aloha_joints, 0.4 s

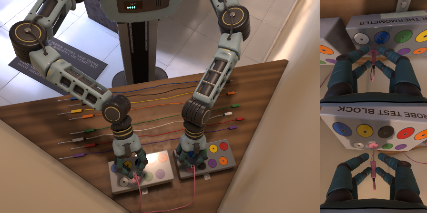R joints 97 33 -109 83 -122 48 153, 686 -144 136, 69 7 -72, -9 100 0, 18, tips 19 -17 131, 19 17 131, -19 11 129, -19 -11 130. L joints 95 8 -116 54 -91 51 138, 684 58 80, 46 -5 -88, 8 100 -1, 18, tips 19 17 131, 19 -17 131, -19 -11 130, -19 11 130. Torso joints 740. Base. Camera 819 -126 906, -40 13 -91, 22 98 5
[1.657, 0.134, -2.031, 0.949, -1.595, 0.895, 2.408, 0.17, 0.019, 0.017, 0.131, 0.019, -0.017, 0.131, -0.019, -0.011, 0.130, -0.019, 0.011, 0.130, 1.689, 0.568, -1.900, 1.453, -2.132, 0.841, 2.678, 0.16, 0.019, -0.017, 0.131, 0.019, 0.017, 0.131, -0.019, 0.011, 0.129, -0.019, -0.011, 0.130, 0.740, 0.000, 0.000, 0.000]

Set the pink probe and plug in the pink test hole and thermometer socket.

[1.638, 0.122, -2.030, 0.920, -1.590, 0.889, 2.393, 0.17, 0.019, 0.018, 0.131, 0.019, -0.018, 0.131, -0.019, 0.009, 0.119, -0.019, -0.010, 0.119, 1.642, 0.552, -1.908, 1.423, -2.175, 0.810, 2.703, 0.16, 0.019, -0.017, 0.131, 0.019, 0.017, 0.131, -0.019, -0.008, 0.119, -0.019, 0.009, 0.119, 0.740, 0.000, 0.000, 0.000]
